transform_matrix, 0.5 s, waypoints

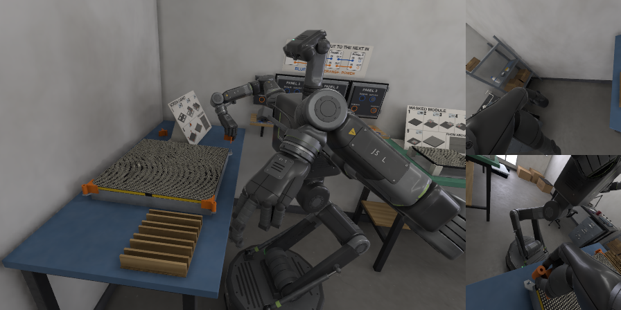R 182 -438 131, -12 -4 -99, -42 91 1, 2, tips 15 34 124, 16 56 125, 7 45 63, -10 42 57, -22 42 51. L 356 474 347, 0 0 -100, -86 -51 0, 95, tips 15 8 124, 24 -101 126, 7 -101 125, -10 -40 66, -22 -39 60. Base. Camera 500 792 651, -23 -87 -44, -97 22 7
right matrix: -0.900 -0.418 -0.122 0.182 -0.417 0.908 -0.041 -0.438 0.128 0.014 -0.992 0.131; gripper: 0.002; thumb: 0.015 0.034 0.124; index: 0.016 0.056 0.125; middle: 0.007 0.045 0.063; ring: -0.010 0.042 0.057; little: -0.022 0.042 0.051
left matrix: 0.505 -0.863 0.000 0.356 -0.863 -0.505 0.004 0.474 -0.003 -0.002 -1.000 0.347; gripper: 0.095; thumb: 0.015 0.008 0.124; index: 0.024 -0.101 0.126; middle: 0.007 -0.101 0.125; ring: -0.010 -0.040 0.066; little: -0.022 -0.039 0.060
base: 0.000 0.000 0.000

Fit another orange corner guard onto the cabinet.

right matrix: -0.904 -0.381 -0.193 0.188 -0.378 0.924 -0.052 -0.435 0.198 0.026 -0.980 0.084; gripper: 0.000; thumb: 0.018 0.054 0.116; index: 0.019 0.037 0.117; middle: 0.007 0.045 0.064; little: -0.021 0.041 0.052
left matrix: 0.505 -0.863 -0.001 0.357 -0.863 -0.505 0.003 0.474 -0.003 -0.001 -1.000 0.347; gripper: 0.094; middle: 0.007 -0.102 0.125; little: -0.021 -0.039 0.059
